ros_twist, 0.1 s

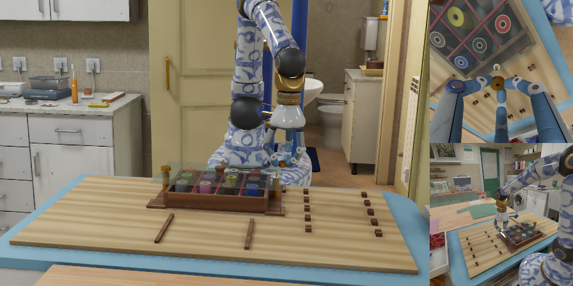R 387 134 121, 2 -1 -100, -39 92 -1, 18, tips 0 -26 145, 11 7 143, -10 6 144. Base. Camera 1688 158 501, -96 -15 -25, -16 99 1

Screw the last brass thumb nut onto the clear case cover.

twist: {linear: {x: -0.016, y: -0.028, z: -0.007}, angular: {x: -0.01, y: 0.00, z: 1.27}}
gripper: {position: 0.003}
thumb: {thumb_x: 0.000, thumb_y: 0.000, thumb_z: 0.000}
index: {index_x: 0.000, index_y: 0.000, index_z: 0.000}
middle: {middle_x: 0.000, middle_y: 0.000, middle_z: 0.000}
cmd_vel: {linear: {x: 0.000, y: 0.000}, angular: {z: 0.00}}
